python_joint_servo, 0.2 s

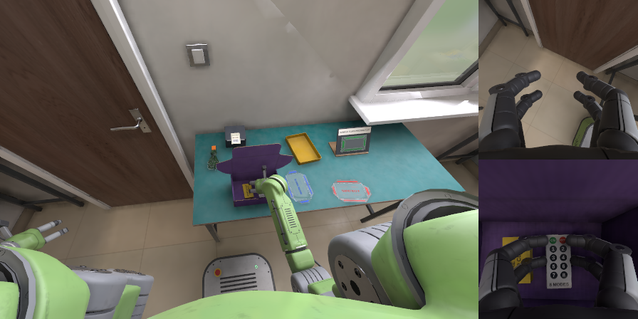R joints -6 -24 24 96 21 -80 117, 473 -163 16, 48 2 -88, 3 -100 -1, 23, tips 18 -20 129, 18 18 128, -18 26 130, -18 -26 129. L joints 75 9 10 101 66 -117 88, 312 644 164, 52 24 -82, 43 -90 0, 55, tips 18 36 146, 18 -35 146, -18 -35 146, -18 35 146. Torso joints 755. Base. Camera 102 -7 811, 56 -7 -82, -12 -99 0
right.servo_j([-0.102, -0.423, 0.421, 1.679, 0.370, -1.397, 2.043])
right.gripper.move(0.023)
right.move_thumb(0.018, -0.020, 0.129)
right.move_index(0.018, 0.018, 0.128)
right.move_middle(-0.018, 0.026, 0.130)
right.move_ring(-0.018, -0.026, 0.129)
left.servo_j([1.314, 0.155, 0.181, 1.759, 1.144, -2.043, 1.530])
left.gripper.move(0.055)
left.move_thumb(0.018, 0.036, 0.146)
left.move_index(0.018, -0.035, 0.146)
left.move_middle(-0.018, -0.035, 0.146)
left.move_ring(-0.018, 0.035, 0.146)
torso.move(0.755)
base.move(0.000, 0.000, 0.000)

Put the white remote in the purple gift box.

right.servo_j([-0.107, -0.422, 0.417, 1.676, 0.358, -1.391, 2.045])
right.gripper.move(0.034)
right.move_thumb(0.018, -0.027, 0.130)
right.move_index(0.018, 0.027, 0.130)
right.move_middle(-0.018, 0.027, 0.130)
right.move_ring(-0.018, -0.027, 0.130)
left.move_index(0.018, -0.036, 0.146)
left.move_middle(-0.018, -0.036, 0.146)
left.move_ring(-0.018, 0.036, 0.146)
